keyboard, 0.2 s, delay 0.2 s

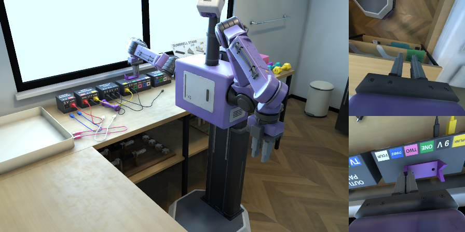R -264 690 2037, 0 100 0, -76 0 -65, 7. L 265 524 782, 0 100 0, 64 0 -77, 24. Base. Camera 801, 0 45 89, 100 0 0

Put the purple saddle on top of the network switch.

R> r1 z25
